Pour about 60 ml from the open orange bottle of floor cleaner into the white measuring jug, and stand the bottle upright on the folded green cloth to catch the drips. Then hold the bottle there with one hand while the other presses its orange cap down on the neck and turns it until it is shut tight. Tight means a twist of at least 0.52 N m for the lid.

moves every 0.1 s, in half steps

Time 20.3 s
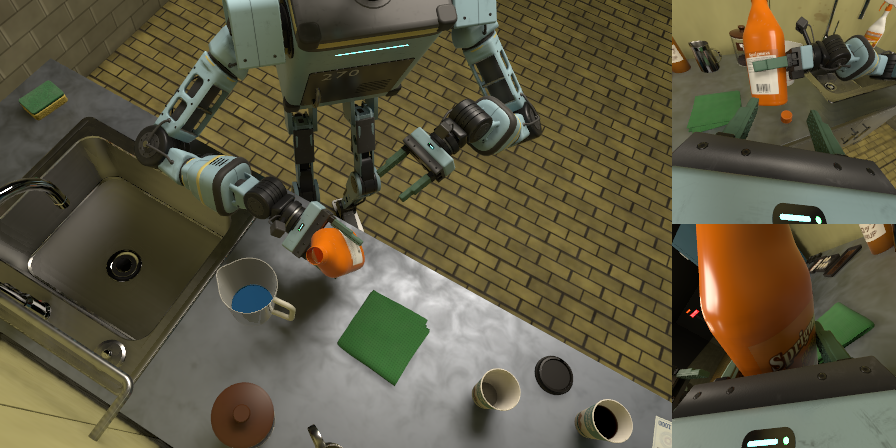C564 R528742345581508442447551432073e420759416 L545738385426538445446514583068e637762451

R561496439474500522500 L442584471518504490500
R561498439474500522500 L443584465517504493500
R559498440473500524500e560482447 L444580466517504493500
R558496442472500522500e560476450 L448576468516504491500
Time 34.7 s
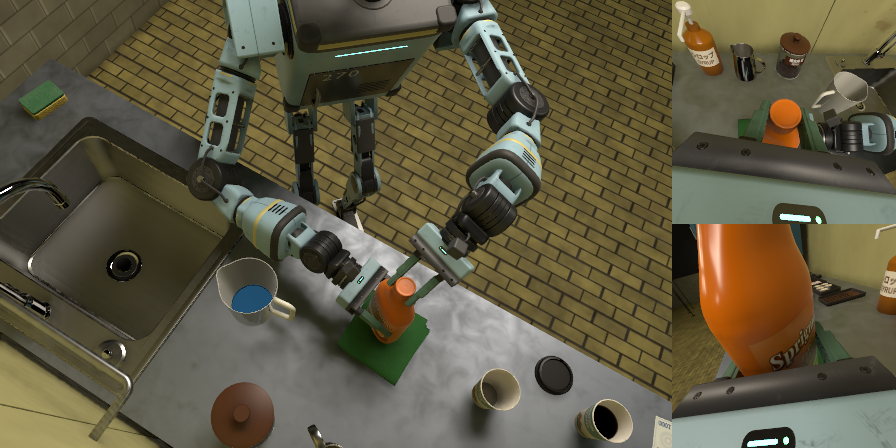C564 R555754320578510438438500421073e450760399 L546723322436557448436498577038e611709419

L502500499500500500500
hold
hold
hold
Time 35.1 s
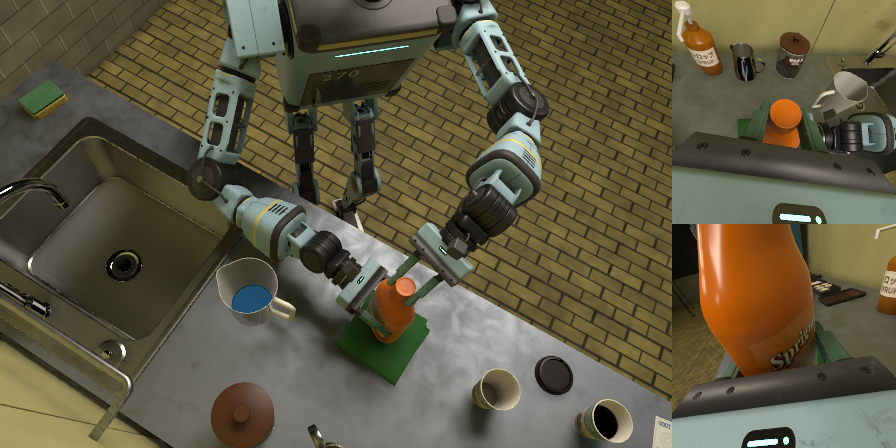C564 R555754320578510438438500421073e450760399 L546723322436557448436498577038e611709419

hold
L500500500
hold
hold
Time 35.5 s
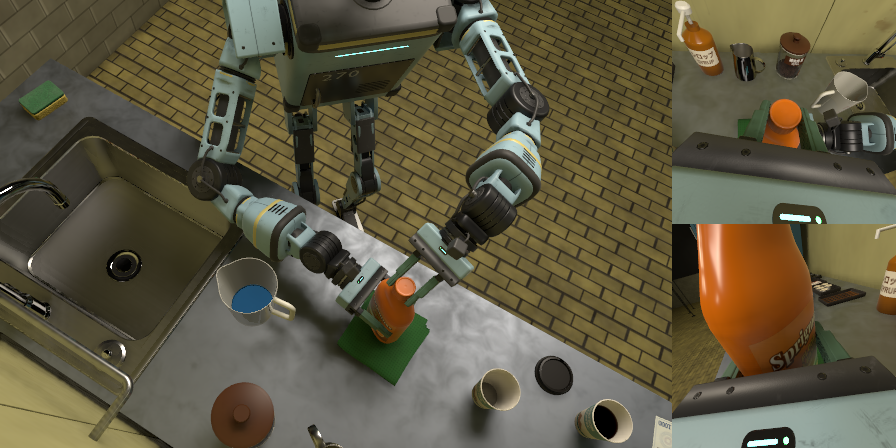C564 R555754320578510438438500421073e450760399 L546723322436557448436498577038e611709419

hold
L500500500500500500514
hold
hold
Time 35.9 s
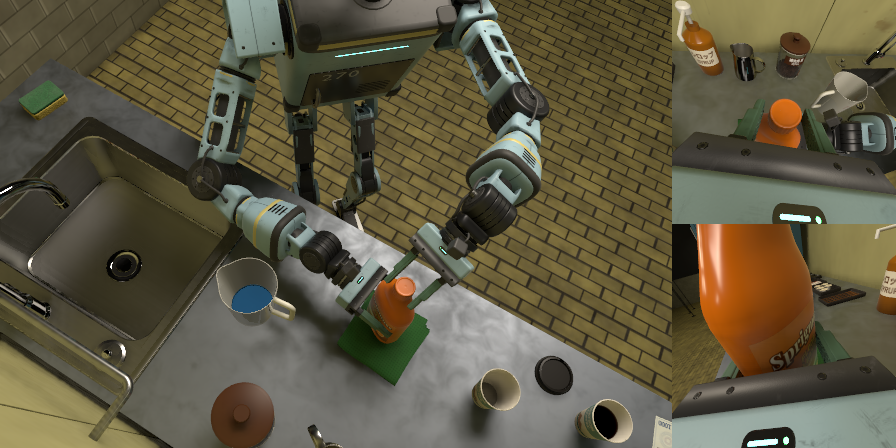C564 R555754320578510438438500421073e450760399 L546723322436557448436498577052e611709419

hold
L500502497499492498500
L505502496499470496500
L507502496499454498500
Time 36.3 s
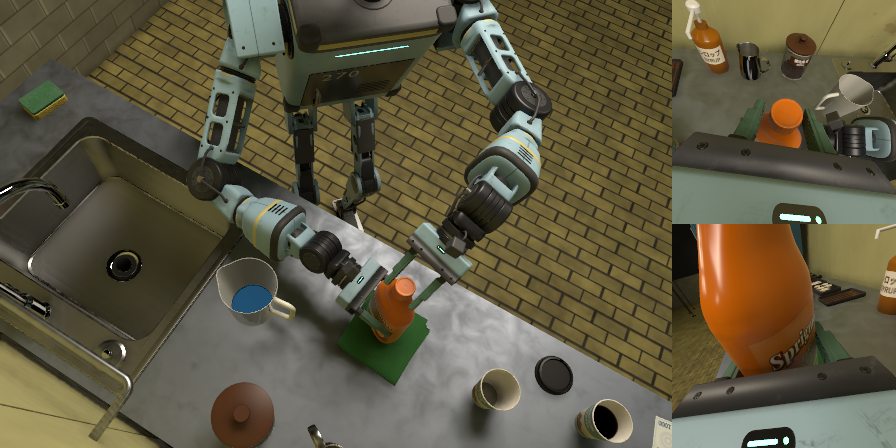C564 R555754320578510438438500421073e450760399 L547723321443558442428500570052e613707420

L506502498498450501500e518472508
L506504498500448500500
L503500497500444500500
L503500497500442503500
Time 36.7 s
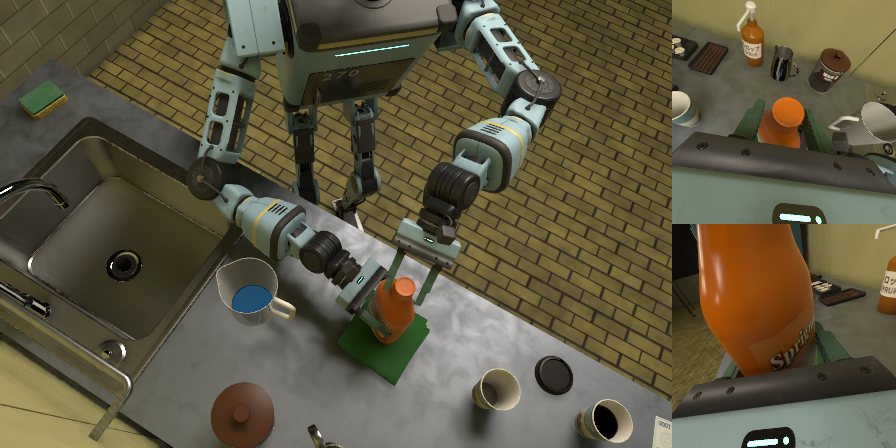C564 R555754320578510438438500421073e450759400 L548723321470558424407501537052e614700421

L503498497500440503500
L506500498498424501500
L507500499500410500460
L503498503498432501460
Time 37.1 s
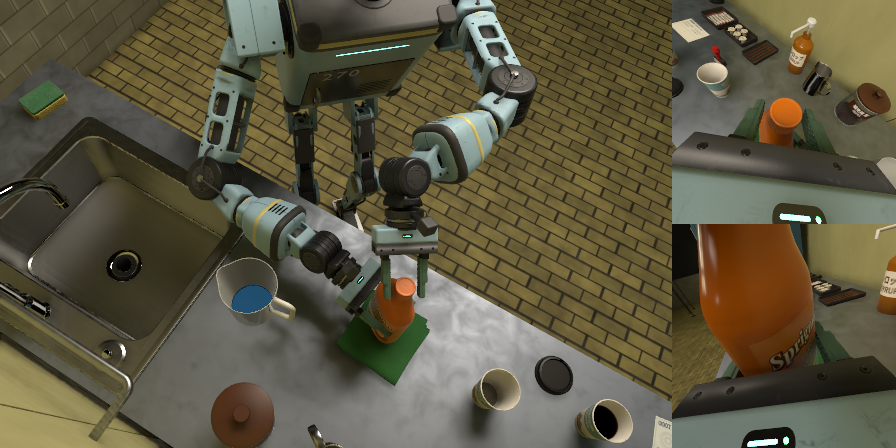C564 R555754320578510438438500421073e450759400 L549723321514557419401500483049e596696418

L500498503498472501460
L504500502500494500490
L503502500501500502490
L497500500500520500490
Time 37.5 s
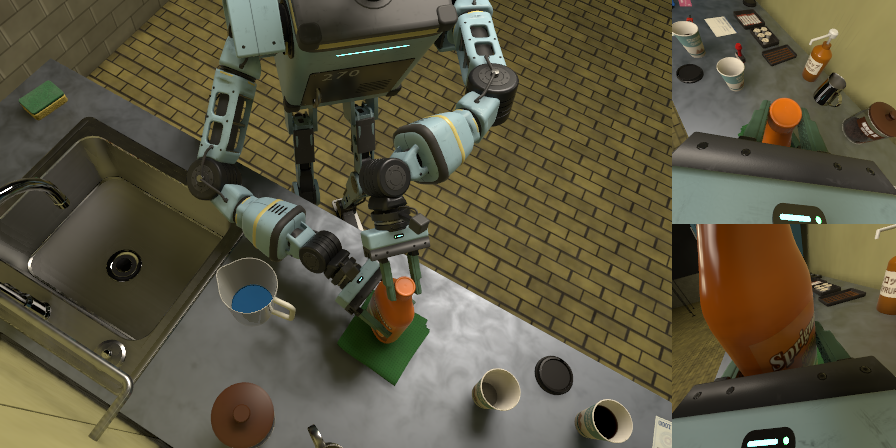C564 R555754320578510439438500421073e450759400 L550723321524557421404500471038e591696418

L496502498502546499500
L499502498502560499500
L497502500502562499500
L496502501500562497500
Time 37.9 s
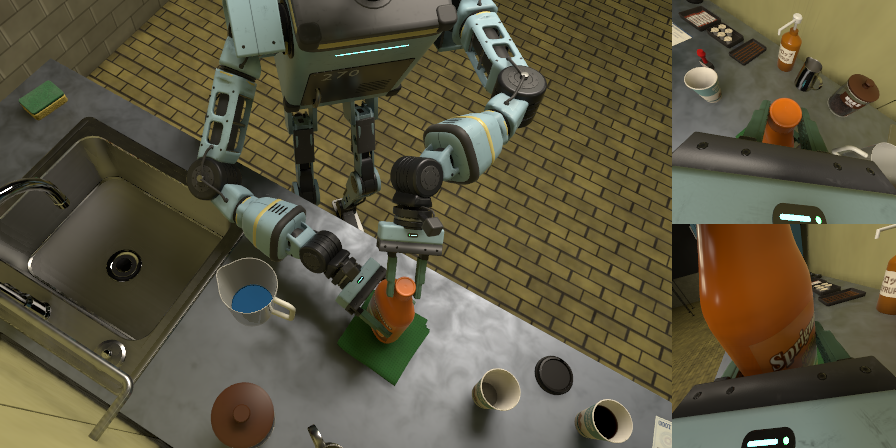C564 R555754320578510438438500421073e450759400 L549723321496557418400499504038e607698420

L496504501502562496500
L497504500502560496500e534518505
L500504500502554496500
L500504500502552496500
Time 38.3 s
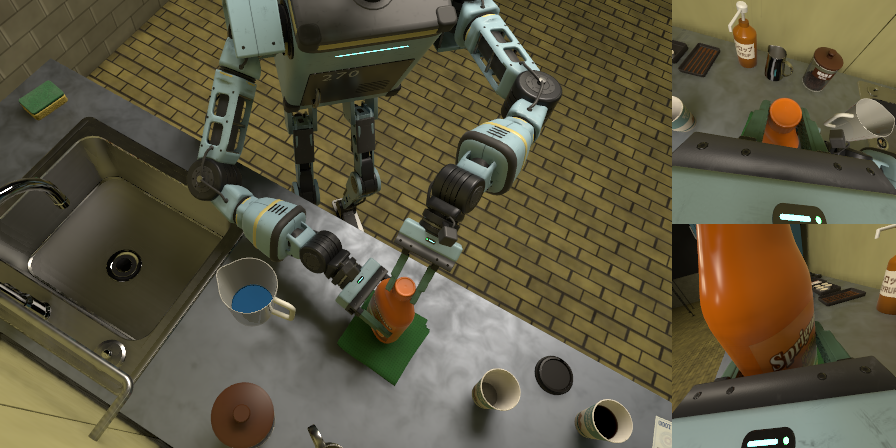C564 R555755320578510438438500421073e450760399 L547723321457557430414499551038e616703421

L502502499502552496500
L502502499499548496500
L503502497499530496500
hold
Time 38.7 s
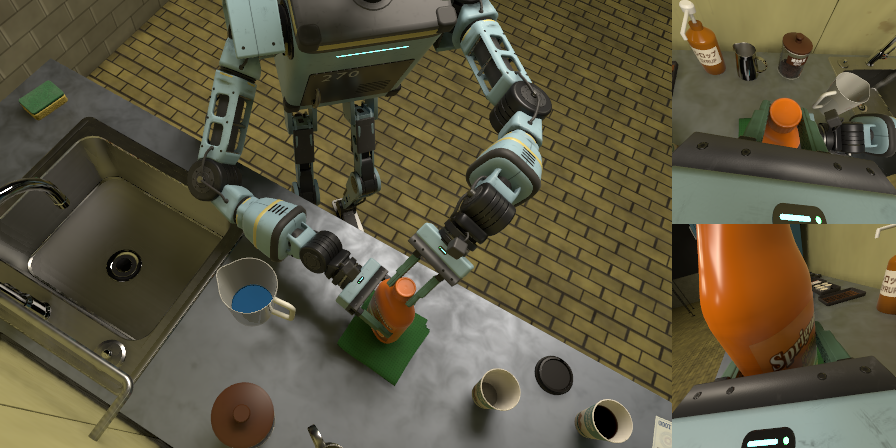C564 R555754320578510438438500422073e450760399 L547723322437557447435499576038e611708419

hold
hold
L500500500500500500500
hold
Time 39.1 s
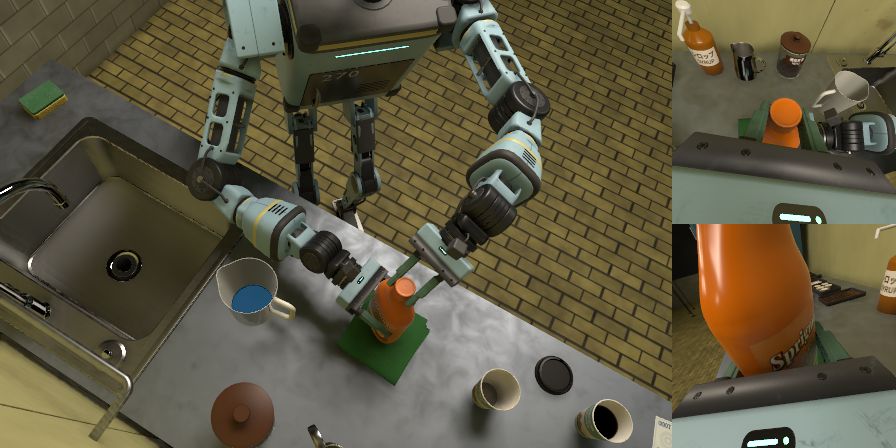C564 R555754320578510438438500421073e450760399 L546723322436557448436499577038e611709419

hold
hold
L502500499500500500514
hold
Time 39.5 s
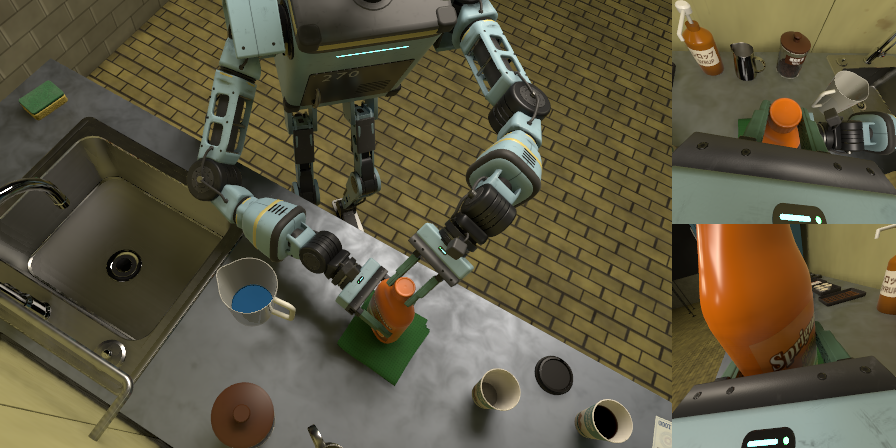C564 R555754320578510439438500421073e450760399 L546723322436557448436499577041e611708419

hold
hold
L499502498499492498500
L502502496500470497500
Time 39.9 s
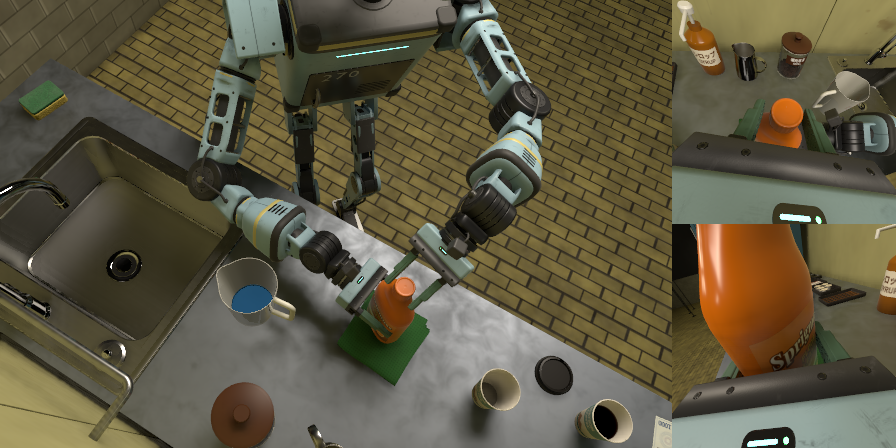C564 R555754320578510439438500421073e450760399 L547723322437557447435499576052e612708419

L505502496499454498500
L506502498498450501500e518470508
L506502498501448502500e498486501
L503500497501442502500
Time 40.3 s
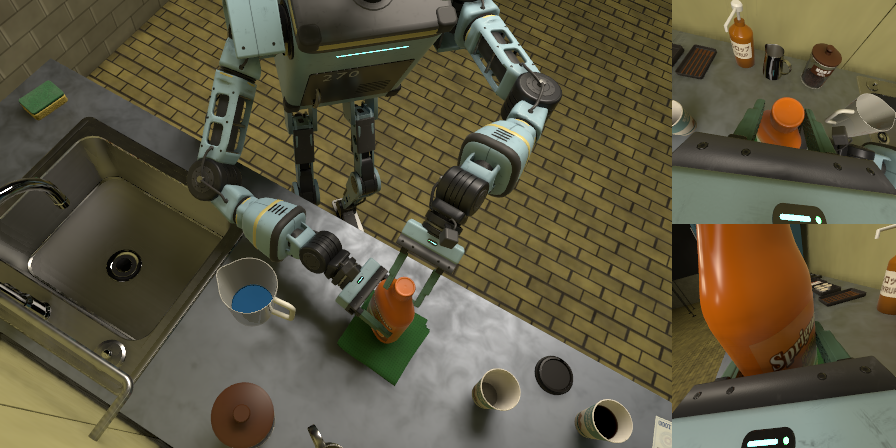C564 R555754320578510439438500421073e450760399 L548724321462558428412500547052e615703421

L503498497498438501500
L504496499498434501500
L507500499498420501500
L507500499498412501460
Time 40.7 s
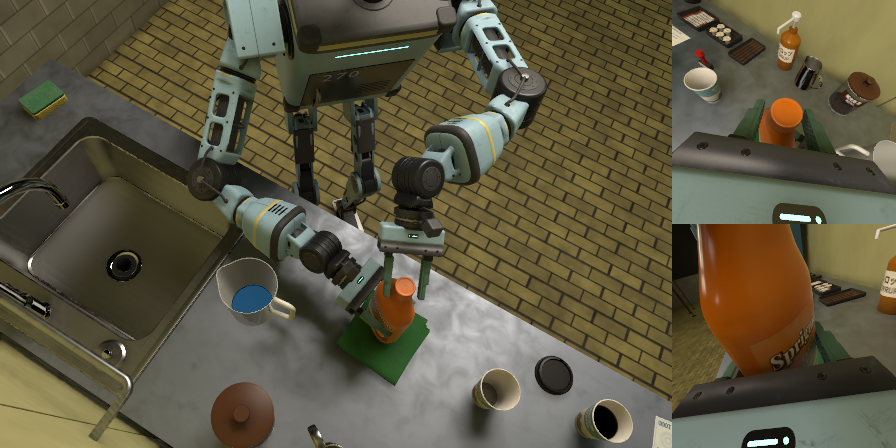C564 R555754320578510439438500421073e450760399 L549723321495558418400500506052e603698419

L501498502498440501460
L500500503500476500460
L506502500500494500461
L503502500501504502500
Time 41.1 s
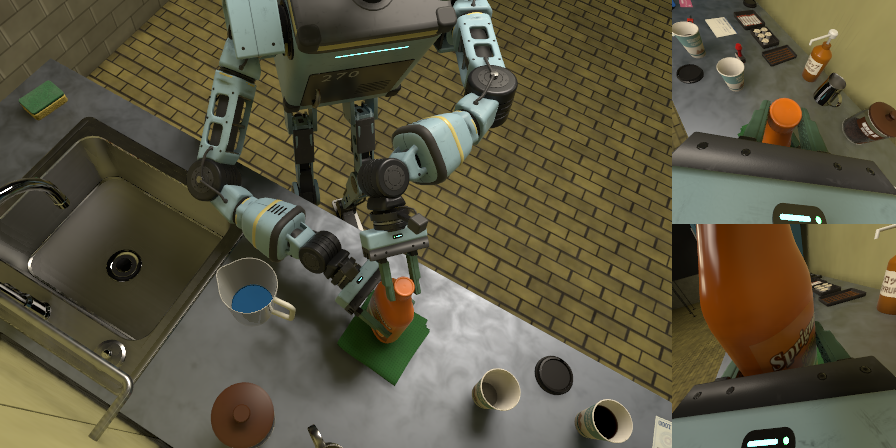C564 R555754320578510439438500421073e450760399 L549723321524557421405500470038e591697418

L499502498502524499500
L496502498502542499500
L499502498502552499500
L497502500502554499500
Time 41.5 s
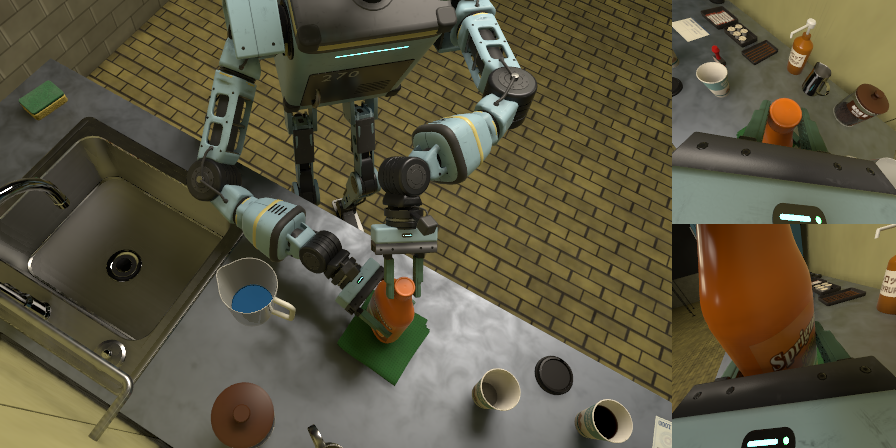C564 R555754320578510439438500421073e450760399 L549723321507557418400499491038e603698419

L497504500502556496500
L497504500502556496500
L497504500502554496500
L500504500502552496500
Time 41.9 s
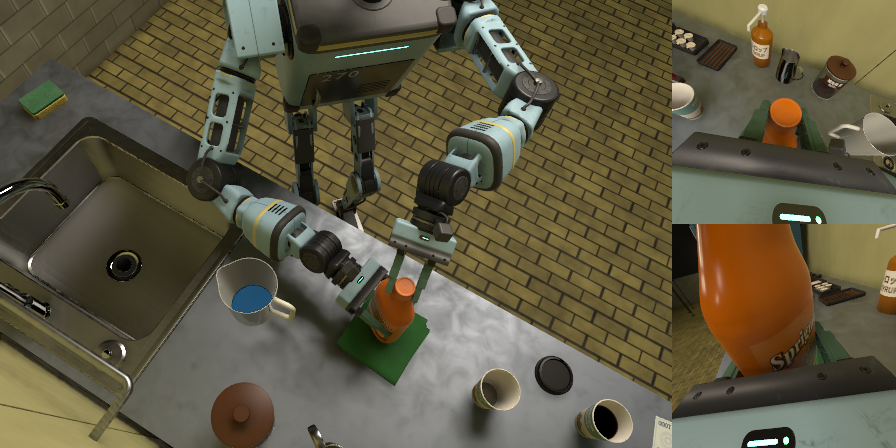C564 R555755320578510438438500421073e450760399 L548723321469557424407499537038e614703421

L500504500502550496500
L502504499500548494500
L502502499499546496500
L503502497499544496500
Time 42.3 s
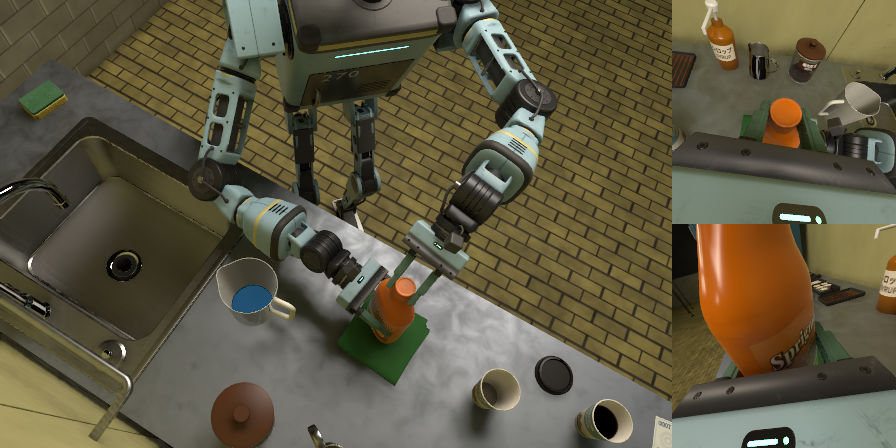C564 R555755320578510438438500422073e450760399 L547723322444557440426498568038e614708420

L503502497499528496500
L503502497497512497500
hold
hold
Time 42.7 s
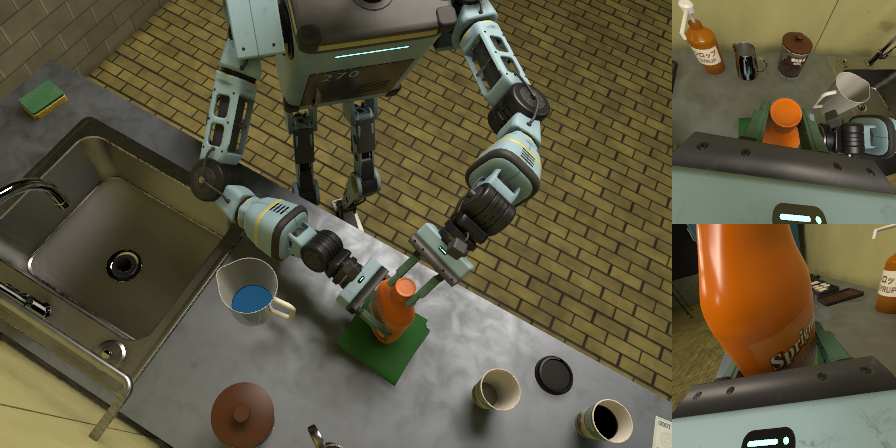C564 R555754320577510437437500422073e451761400 L547723322437557447434498576038e611710419

R499500498500500500500 L499500498500500500500
hold
hold
hold
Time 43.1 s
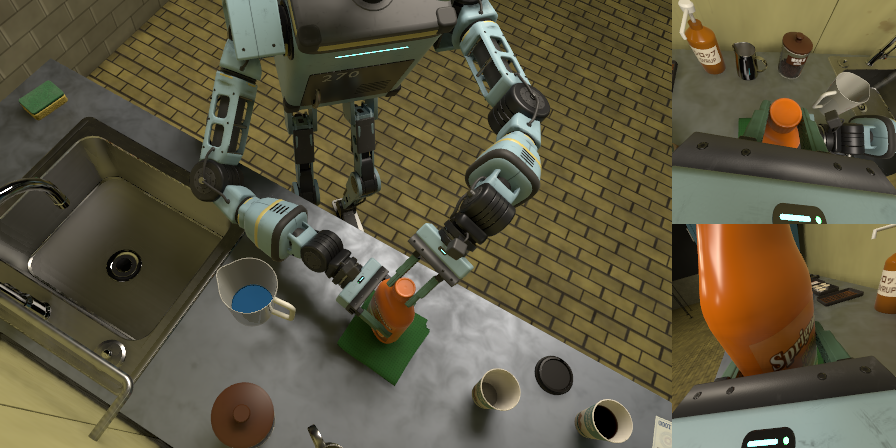C564 R555754320577510437437501423073e451762400 L546723322437557447434498575038e611709419

R500498500500500500500 L500500500
hold
hold
hold
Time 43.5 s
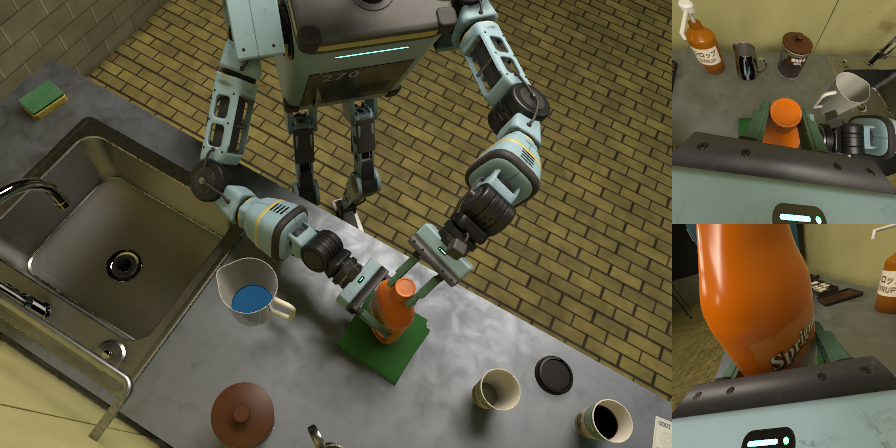C564 R555754320577510437437501423073e451762400 L546723322437557447434498575038e611709419

hold
hold
hold
hold
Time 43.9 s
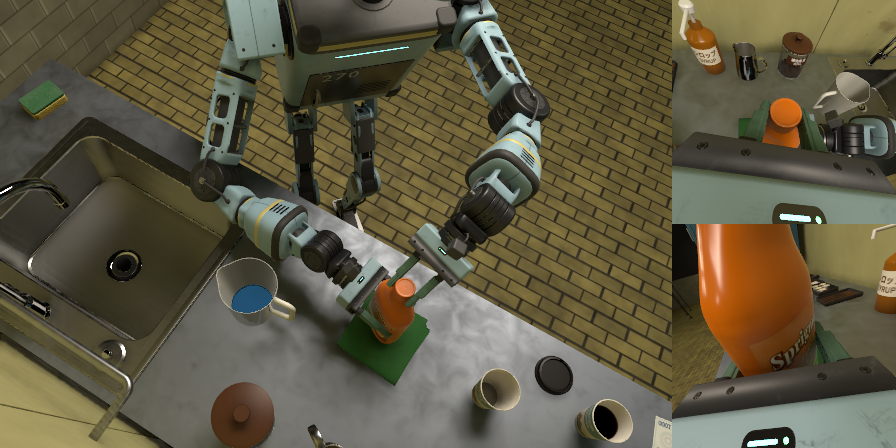C564 R555754320577510437437501423073e451762400 L546723321437557447434498575038e611709419

hold
R500500500500500500537 L500500500500500500528
hold
hold
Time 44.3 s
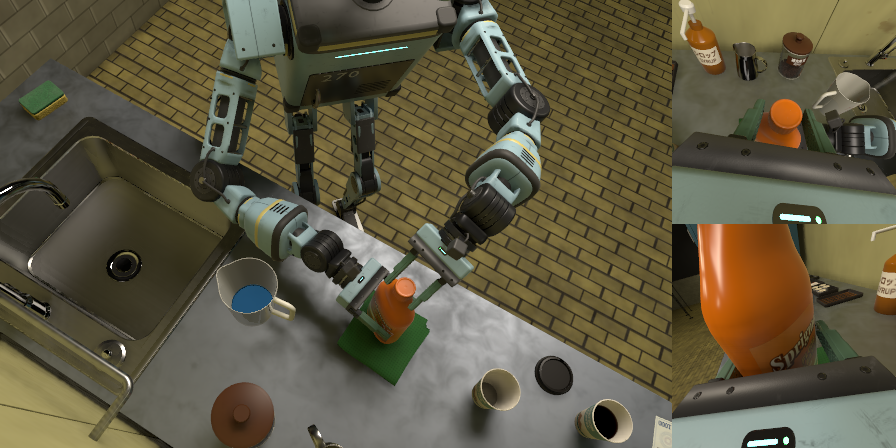C564 R555754319577509437437500423084e451762400 L547723321437557447434498575052e611709419

hold
hold
hold
R494502505500498500500 L503494503499502498500
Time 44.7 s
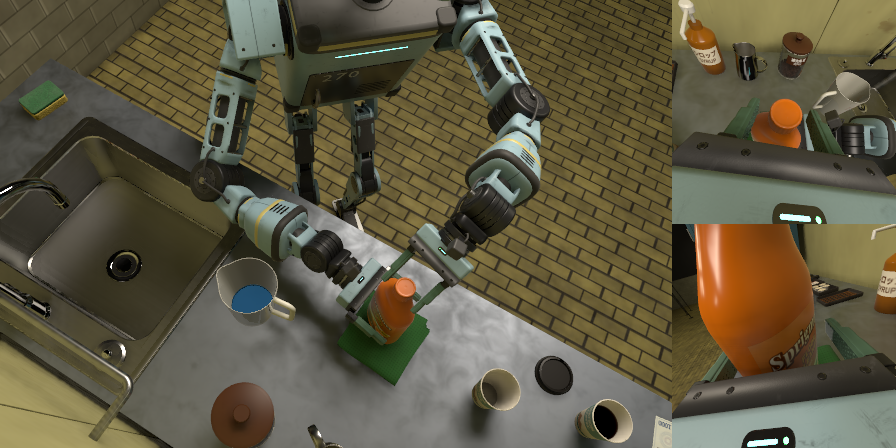C564 R555754320577510437437501423110e451762400 L546723321437557447434498575066e611709419

R483504514500496500500 L512484505497504497500
R471504528 L522466510499502498504
R459500538 L528448520
R450490543 L531436526500500500516
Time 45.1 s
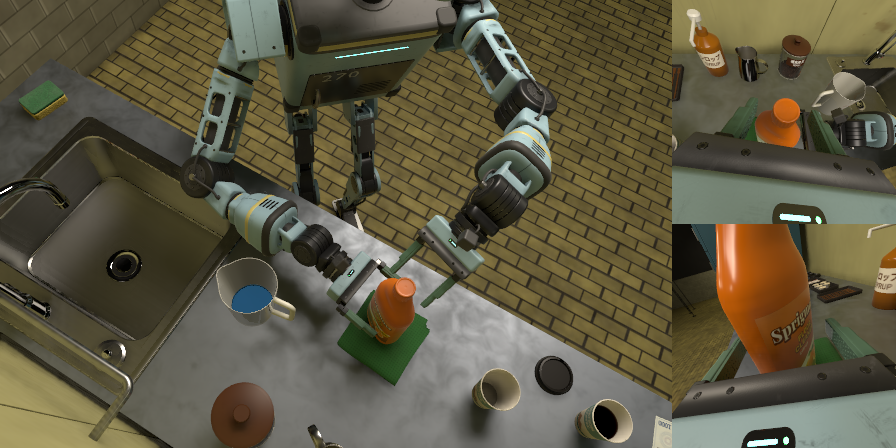C564 R548755325578510438438501422110e443763403 L551716324437557447436500576070e615706420

R446480547 L530434525
R446472547 L524442521500500500505
R452468542e442482522 L517458517
R461470534e451480517 L514476509
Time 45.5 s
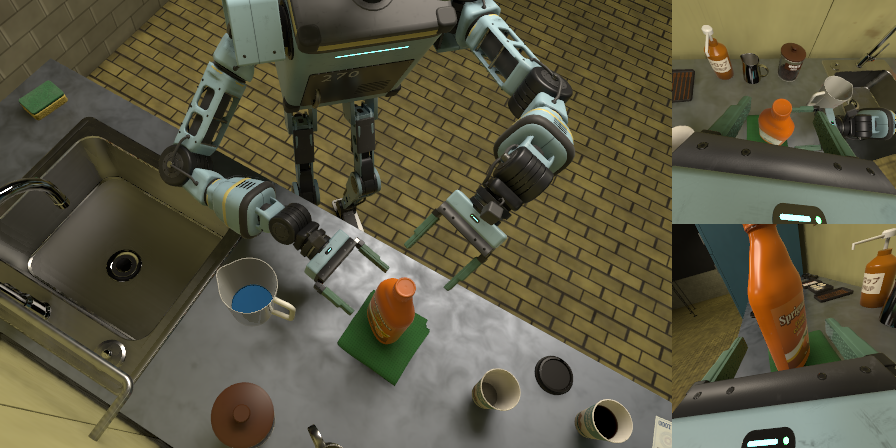C564 R537749335578510438438501422110e430762410 L556704329437557447436500576087e620700423

R473478524 L505488503
R483488514
hold
R498500501
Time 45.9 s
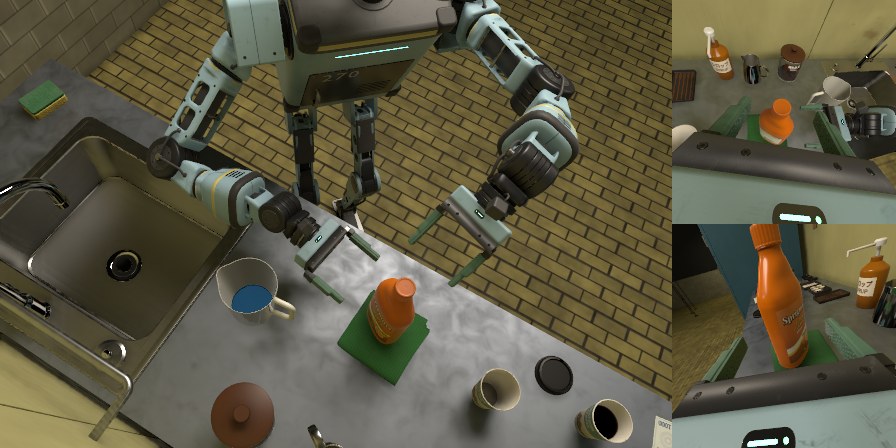C564 R532746338578510438438500422110e426760412 L557702329437557447436500576087e620700423

hold
hold
hold
hold
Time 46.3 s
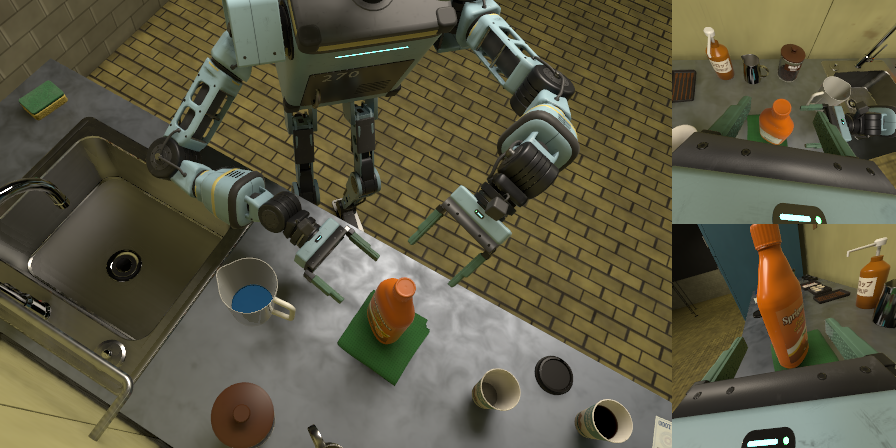C564 R532746338578510438438500422110e425760412 L557702329437557447436500576087e620700423

hold
hold
hold
hold
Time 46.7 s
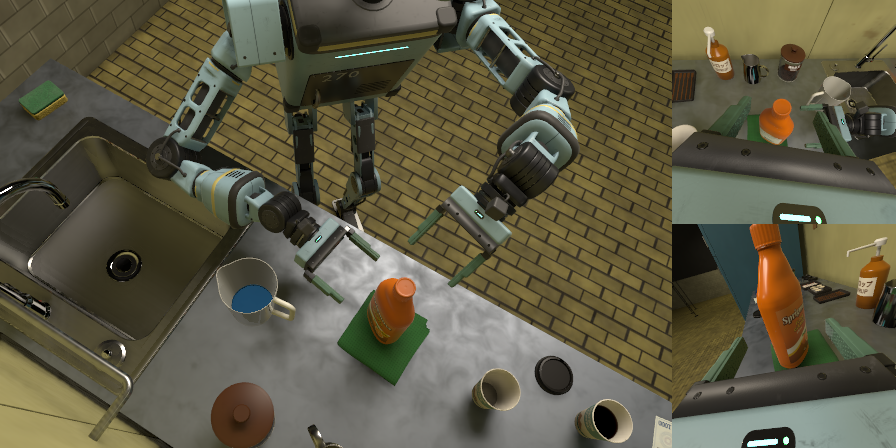C564 R532746338578510438438500422110e425760412 L557702329437557447436500576087e620700423

hold
hold
hold
hold
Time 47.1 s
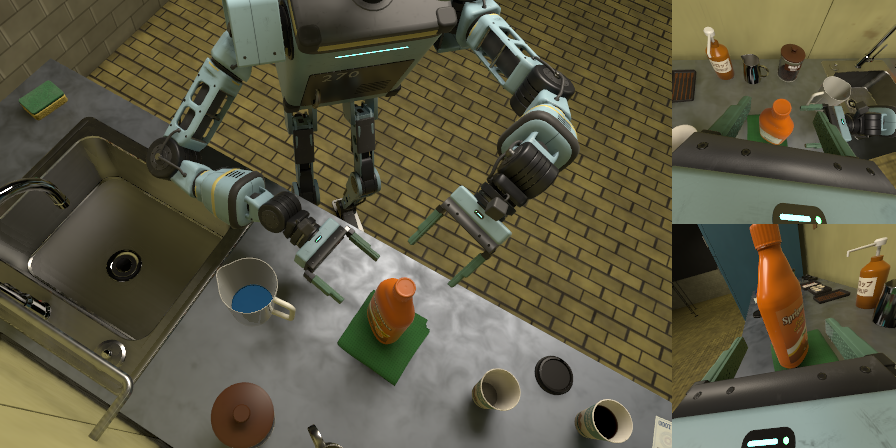C564 R532746338578510438438500422110e425760412 L557702329437557447436500576087e620700423

hold
hold
hold
hold
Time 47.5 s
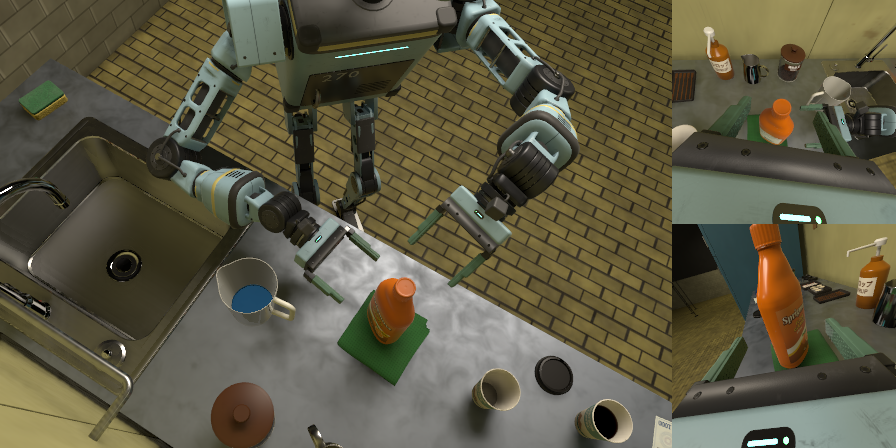C564 R532746338578510438438500422110e425760412 L557702329437557447436500576087e620700423

done
